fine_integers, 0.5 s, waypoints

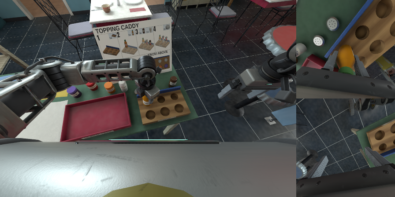R 300 -350 191, 0 0 -100, 0 100 0, 110. L 345 5 82, 0 0 -100, -77 -64 0, 46. Base. Head 0 62. Camera 105 0 530, 47 0 -88, 0 -100 0
29982,-35028,19087,1,-31405,-37,11000,34502,473,8222,28449,-13285,23,4568,0,0,0,0,10814

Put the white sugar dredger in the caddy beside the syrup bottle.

29968,-35032,19095,1,-31408,-34,11000,34501,372,8927,28449,-13282,29,6768,-11,6,0,1,10810
